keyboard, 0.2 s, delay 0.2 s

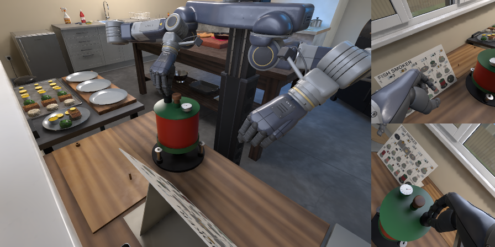R -72 307 672, 0 100 -1, -47 -1 -88, 3, tips 15 38 125, 24 56 125, 6 55 125, -10 41 66, -21 39 59. L 157 300 385, -19 93 32, 86 0 51, 10, tips 15 -29 125, 16 -65 126, 6 -43 74, -10 -40 66, -22 -39 60. Base. Camera 582, 0 56 83, 100 0 0

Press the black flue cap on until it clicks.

R> r7 z14 thumb 0 -4 0 index 0 3 0 middle -1 3 -1
